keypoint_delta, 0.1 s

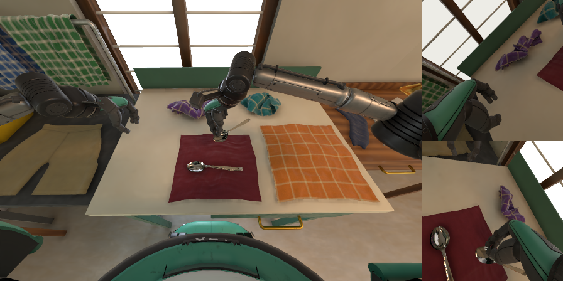R 21 368 303, 16 96 -24, -55 29 78, 0, tips 15 40 124, 24 51 126, 6 53 125, -10 43 56, -22 42 50. L -274 358 321, 0 100 0, -18 0 -98, 30, tips 15 -24 124, 24 -69 125, 7 -70 125, -10 -40 66, -21 -39 59. Base. Head 0 48. Camera 1302, 0 81 58, 100 0 0

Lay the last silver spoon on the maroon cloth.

R492502492490498490495499492t501510497i499495498m500496498r500499500l501500500 L500500500499500496501500504t500501500i500500500m500500500r500501499l501500500 B500500500
